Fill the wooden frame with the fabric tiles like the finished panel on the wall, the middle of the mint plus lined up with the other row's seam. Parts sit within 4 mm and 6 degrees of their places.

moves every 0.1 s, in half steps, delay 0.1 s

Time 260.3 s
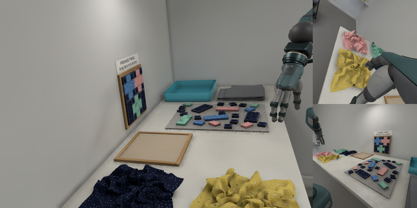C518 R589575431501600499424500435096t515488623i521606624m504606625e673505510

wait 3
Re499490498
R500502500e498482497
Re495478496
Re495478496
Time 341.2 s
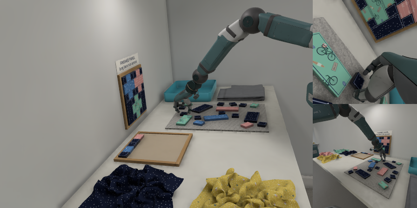C518 R523624586511595527408500538028t515517625i515576625m506544574e593514518

hold
hold
Rt500506500i500496500
hold
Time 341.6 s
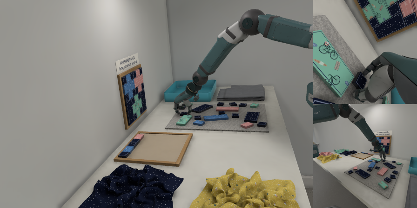C518 R523625586511595527408500538026t515518625i515576625m506544574e592514519

Ri500496500
Rt500505500i500496500
Rt500505500i500496500
Ri500496500
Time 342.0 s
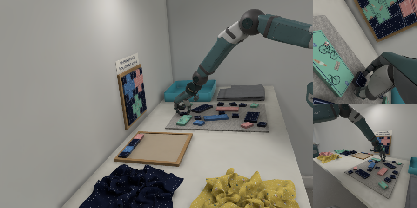C518 R523625586511595527408500538018t515524625i515572625m506544574e592514519

Rt500501500i500499500
Rm500500499
R500498500m500500498
R500490500t500503499i500497499
R499478498
R491466487i500497500m500500499
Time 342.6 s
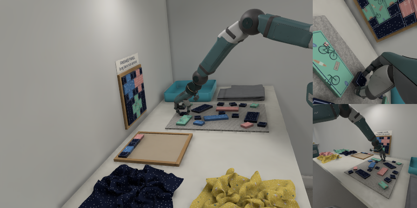C518 R523623586511595527408500538018t515525625i515571625m506544573e593513518

R481460472497498500500
R462466448494496502500
R448480426491496502500
R439492413490496504500
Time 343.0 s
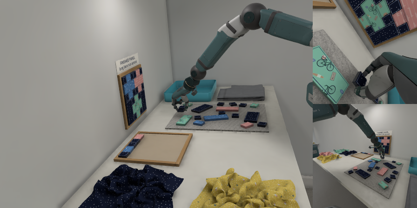C518 R518616579510596525407500537017t515525624i515572626m506544572e591508513

R435498408488496505500
R432498405488496505500
R432498405488496505500
R432500405488496505500
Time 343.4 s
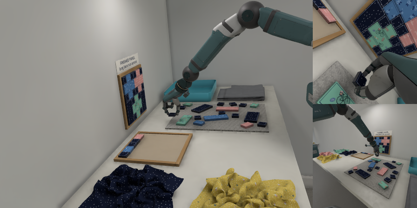C518 R505616560506598518406500534017t515525624i515572626m506544572e585507505

R434502407490496504500
R434502407489498502500
R436504407488498505500
R442510416490498504500
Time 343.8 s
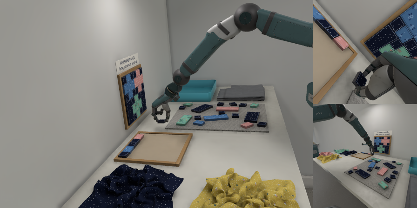C518 R491616540504599510405500532017t515525624i515572626m506544572e579510497

R452522430493498504500
R469534456494500502500
R486538478
R495530491
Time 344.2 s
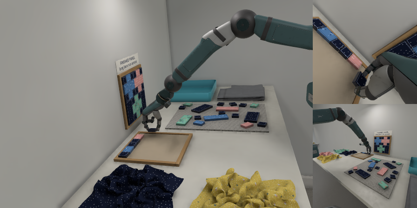C518 R483621528502600505405500531017t515525624i515572626m506544572e575516494

R498520494
R499510496
R500504497
hold
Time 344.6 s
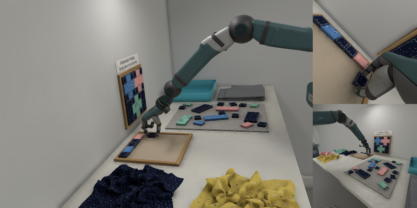C518 R482625527501600505405500531017t515525624i515571626m506544572e575518493

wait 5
R502502499
hold
hold
R499502498
R498500504
R499498511
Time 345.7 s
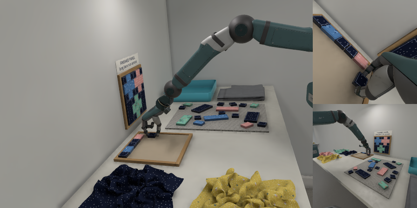C518 R482625527501600505405500531017t515525624i515571626m506544572e575518493

R492494521502500499500
R480492528
R468492528
R466496519501500502500
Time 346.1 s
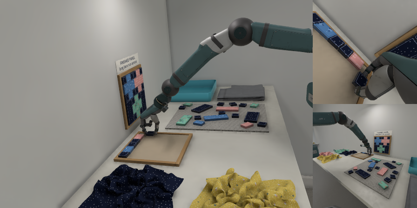C518 R479624532502600506405501531017t515525624i515572626m506544572e574522495

R474498507
R485500495498500501500
R493502492
R497508497
